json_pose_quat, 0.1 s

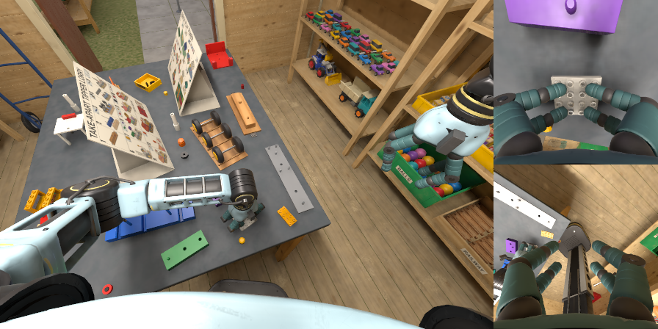R 363 -292 1127, -7 5 -100, -54 -84 0, 46, tips 19 -31 131, 19 31 131, -19 31 131, -19 -31 131. L 355 32 801, 0 0 -100, 65 -76 0, 21, tips 19 19 109, 19 -18 108, -19 -19 109, -19 19 109. Base. Head 4 56. Camera 123 4 1464, 56 4 -83, 7 -100 0
{"right": {"position": [0.363, -0.292, 1.127], "rotation": [0.012, -0.959, 0.281, 0.038], "gripper": 0.046, "thumb": [0.019, -0.031, 0.131], "index": [0.019, 0.031, 0.131], "middle": [-0.019, 0.031, 0.131], "ring": [-0.019, -0.031, 0.131]}, "left": {"position": [0.355, 0.032, 0.801], "rotation": [0.001, -0.938, -0.345, 0.000], "gripper": 0.021, "thumb": [0.019, 0.019, 0.109], "index": [0.019, -0.018, 0.108], "middle": [-0.019, -0.019, 0.109], "ring": [-0.019, 0.019, 0.109]}, "base": [0.000, 0.000, 0.000], "head": [0.072, 0.978]}

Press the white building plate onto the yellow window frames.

{"right": {"rotation": [0.011, -0.959, 0.281, 0.038], "ring": [-0.019, -0.031, 0.130]}, "left": {"position": [0.355, 0.032, 0.800], "rotation": [0.000, -0.938, -0.346, 0.001], "gripper": 0.012, "thumb": [0.019, 0.014, 0.109], "index": [0.019, -0.015, 0.109], "middle": [-0.019, -0.014, 0.109], "ring": [-0.019, 0.014, 0.109]}}
